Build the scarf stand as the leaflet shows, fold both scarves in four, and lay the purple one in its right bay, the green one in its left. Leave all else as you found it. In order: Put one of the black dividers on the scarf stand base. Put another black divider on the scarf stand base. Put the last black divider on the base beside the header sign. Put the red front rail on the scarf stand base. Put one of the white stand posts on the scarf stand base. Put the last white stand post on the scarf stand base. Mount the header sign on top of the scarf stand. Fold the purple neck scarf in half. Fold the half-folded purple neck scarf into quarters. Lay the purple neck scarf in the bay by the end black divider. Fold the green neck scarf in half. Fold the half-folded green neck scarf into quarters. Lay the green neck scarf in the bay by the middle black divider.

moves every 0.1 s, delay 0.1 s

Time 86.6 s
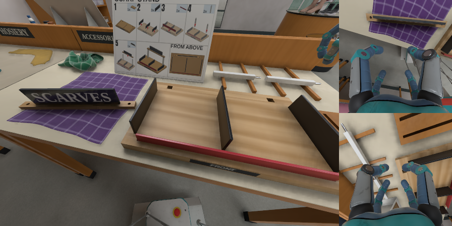C547 R599526326500600500404500473042t500472623i528500623m500528623r472500623e635449268 L408508303500600500564500577070t500542623i542500623m500458623r458500623e357469253 E495547

B494511580
B495514576
B497516571
B499517562
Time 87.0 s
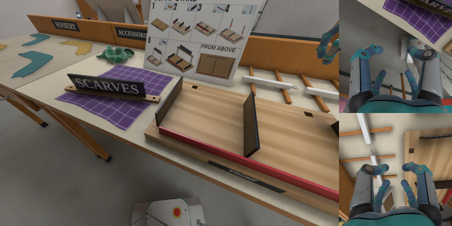C547 R599526326500600500404500474042t500472623i528500623m500528623r472500623e635449268 L408508303500600500564500577070t500542623i542500623m500458623r458500623e357469253 E495547

B500519548
B500520530
R501499499 L501499500 B501522513
R502499498
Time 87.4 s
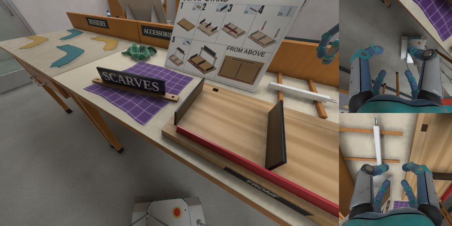C547 R599526326500600499404500473042t500472623i528500623m500528623r472500623e635449268 L408508303500600500564500577070t500542623i542500623m500458623r458500623e357469253 E495547

hold
L501498499
L501498500
R500498499
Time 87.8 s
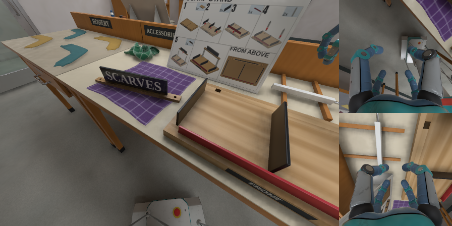C547 R599526326500600500404500473042t500472623i528500623m500528623r472500623e635449268 L408508303500600500564500577070t500542623i542500623m500458623r458500623e358469253 E495547

hold
hold
hold
hold
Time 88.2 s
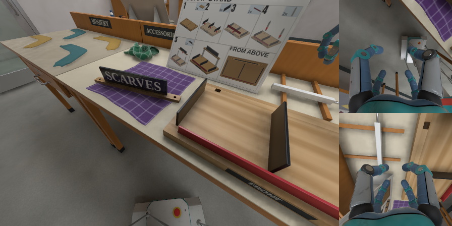C547 R599526326500600500404500473042t500472623i528500623m500528623r472500623e635449268 L408508303500600500564500577070t500542623i542500623m500458623r458500623e358469253 E495547

B500500500 E499500
E485497
E456491
E422483
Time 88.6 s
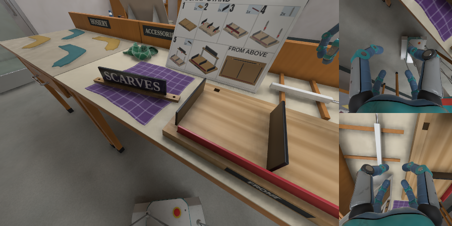C547 R598526327500600500404500472042t500472623i528500623m500528623r472500623e635449269 L407508302500600500563500577070t500542623i542500623m500458623r458500623e357469252 E494547

R500499500 E393478
L500499499 E379475
E383476
E404480
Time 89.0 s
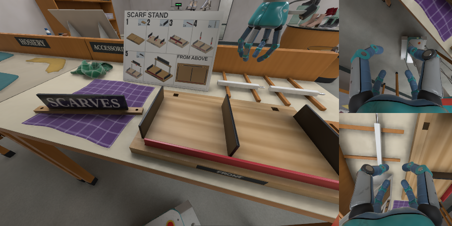C542 R555527358500600500422500438042t500472623i528500623m500528623r472500623e611450319 L388509262500600500529500596070t500542623i542500623m500458623r458500623e361470196 E472542

E439487
hold
hold
hold
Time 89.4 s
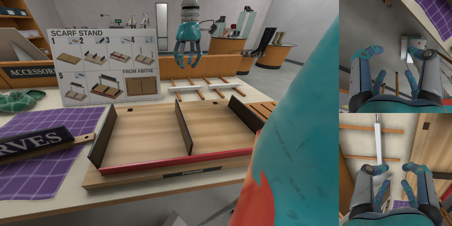C538 R511528369500600500446500416042t500472623i528500623m500528623r472500623e577452350 L385510224500600500496500600070t500542623i542500623m500458623r458500623e381471153 E453538

hold
hold
hold
R517509514498501509500
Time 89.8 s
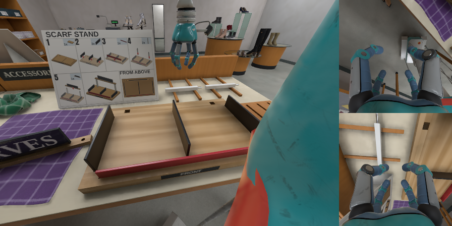C538 R509528369500600500448500415042t500472623i528500623m500528623r472500623e576452351 L385510222500600500495500600070t500542623i542500623m500458623r458500623e382471151 E452538

R533520528496503518500
R542524534496504521500
R538524532497504520500
R524525526498503514500
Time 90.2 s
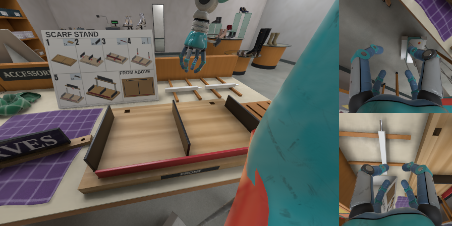C538 R517534377484599496446488417042t500472623i528500623m500528623r472500623e586452347 L385510222500600500495500600070t500542623i542500623m500458623r458500623e382471151 E452538

R511527519500501507500
R502523511500500503500
R499515506
R499506502
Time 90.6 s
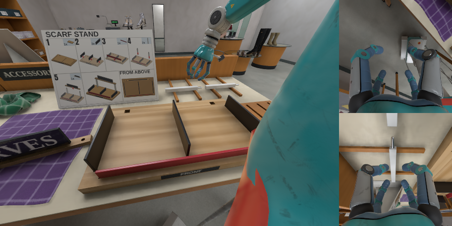C538 R525547387466594494447476419042t500472623i528500623m500528623r472500623e587457347 L385510222500600500495500600070t500542623i542500623m500458623r458500623e382471151 E452538

hold
hold
hold
hold
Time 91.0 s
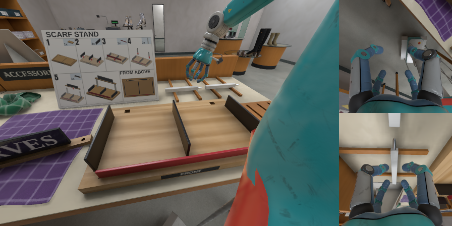C538 R525549388466594494447476419042t500472623i528500623m500528623r472500623e586459348 L385510222500600500495500600070t500542623i542500623m500458623r458500623e382471151 E452538

R495512500501501500500
R490524501
R489527501500501500500
R491522501
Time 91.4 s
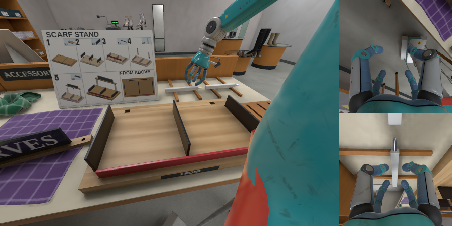C538 R523552388466594495446476419042t500472623i528500623m500528623r472500623e583462350 L385510222500600500495500600070t500542623i542500623m500458623r458500623e382471152 E452538

R495515499
R498508499
hold
R500500499
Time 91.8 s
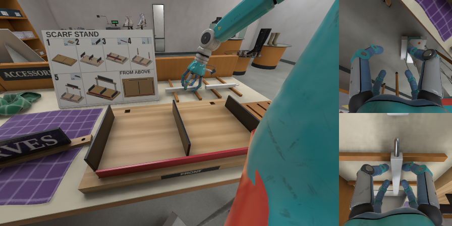C538 R520561389466594495445476420042t500472623i528500623m500528623r472500623e580467351 L385510222500600500495500600070t500542623i542500623m500458623r458500623e382471151 E452538

R500499499
hold
Rt500503500i496500500m500496500r504500500
Rt500511500i488500500m500488500r512500500
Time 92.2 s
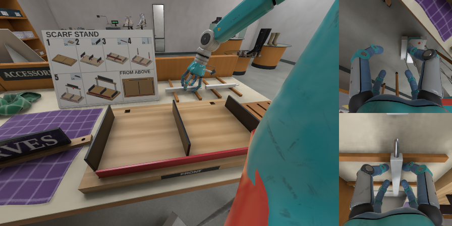C538 R520562389466594495445476420042t500472623i528500623m500528623r472500623e580467351 L385510222500600500495500600070t500542623i542500623m500458623r458500623e382471151 E452538

Rt500511500m500488500
Rt500509500
Rt500508496i487500493m500486493r513500493
Rt500519487i471500480m500470479r529500480
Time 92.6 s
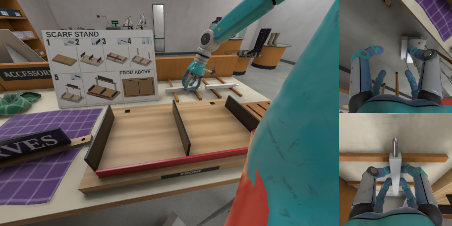C538 R520562389466594495445476420027t500480624i520500624m500520625r480500624e580467351 L385510222500600500495500600070t500542623i542500623m500458623r458500623e382471151 E452538

Rt500528479i461500466m500460465r539500466
Rt500527480
Rm500461465r538500466
hold
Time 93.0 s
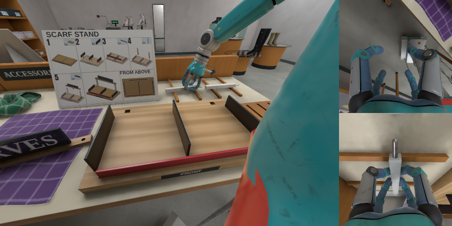C538 R520562389466594495445476420022t500483621i517500622m500518623r482500622e580467351 L385510222500600500495500600070t500542623i542500623m500458623r458500623e382471151 E452538

hold
R500485500
R500471499499501499500
R498467497496507501500
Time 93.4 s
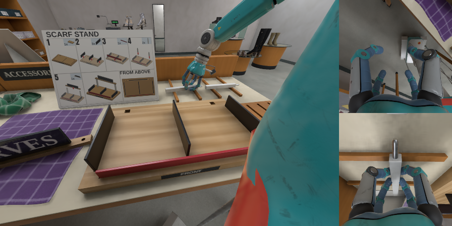C538 R520560388466594495445476420022t500483621i517500621m500518623r482500622e580466351 L385510222500600500495500600070t500542623i542500623m500458623r458500623e382471151 E452538

R496470492490515502500
R494474488483525504500
R492477485478533506500
R492479482476537506500
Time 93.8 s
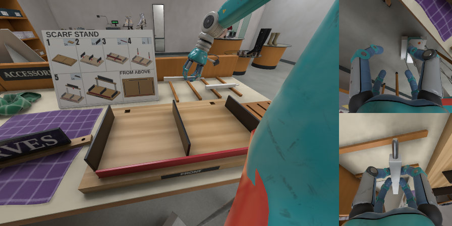C538 R518547386462592489430464438022t500483621i517500621m500518623r482500622e584459349 L385510222500600500495500600070t500542623i542500623m500458623r458500623e382471151 E452538

R492479482475537506500
R491479482475537506500
R491479481475537506500
R489480480475537507500
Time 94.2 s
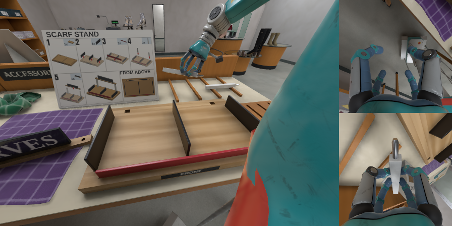C538 R514538378446582482416445499022t500483621i517500621m500518623r482500622e588455346 L385510222500600500495500600070t500542623i542500623m500458623r458500623e382471151 E452538

R487481480474537506500
R479483478471533505500i463500470m500461464
R471486477467529504500
R462491475464526503500e487503509
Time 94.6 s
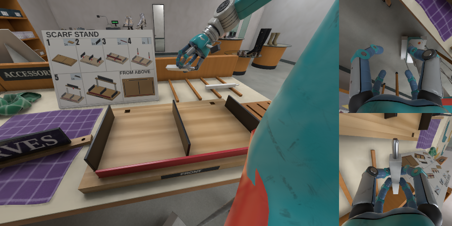C538 R507530369431571485437452561022t500483621i517500621m500518623r482500622e593451343 L385510222500600500495500600070t500542623i542500623m500458623r458500623e382471152 E452538

R457493473463525503500e483507512
R454493472463524504500e481512513
R454494471462524504500e480513513
R453493471462524504500e477512513
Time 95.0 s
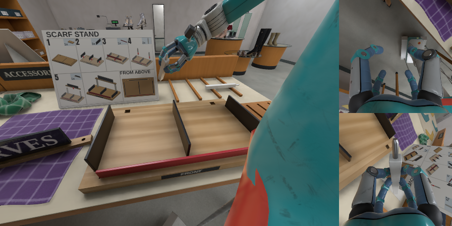C538 R492527359422559478465489593022t500483621i517500621m500518623r482500622e586455347 L385510222500600500495500600070t500542623i542500623m500458623r458500623e382471151 E452538

R455494472463523504500e477516512 L500499500
R460495475467521504500e484526509
R466496478471519503500
R470498481476516502500
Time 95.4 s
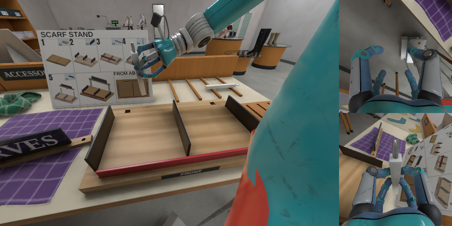C538 R470525346411540479500546589022t500483621i517500621m500518623r482500622e577462352 L385511222500600500495500600070t500542623i542500623m500458623r458500623e382471151 E452538

R474504484485509502500
R480509488494504501500
R487508493
R493504497
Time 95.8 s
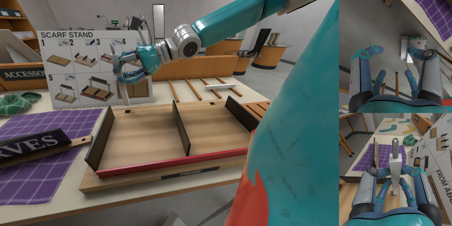C538 R458527339408534484512566574022t500483621i517500621m500518623r482500622e574480352 L385511222500600500495500600070t500542623i542500623m500458623r458500623e382472151 E452538

hold
hold
R501499499t500525482i463501470m499460463r539501465
R501499499
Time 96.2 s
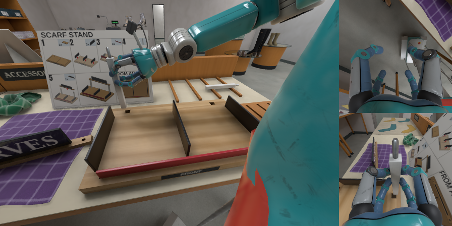C538 R456528338407534484512566574022t500483621i517500621m500518623r482500622e573483352 L385511222500600500495500600070t500542623i542500623m500458623r458500623e382472151 E452538

hold
hold
R504502497502499503500
R508504494504499505500
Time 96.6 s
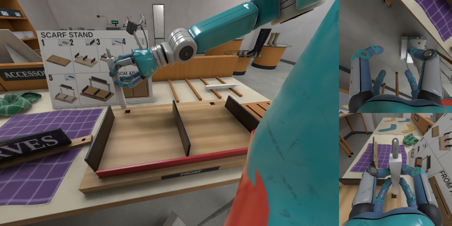C538 R456528338407534484512566574022t500483621i517500621m500518623r482500622e573484352 L385511222500600500495500600070t500542623i542500623m500458623r458500623e382472151 E452538

R510506492504499505500i464501471m499460463r539501465
R510505493504500505500
R507503495503500504500
R504501497502500503500
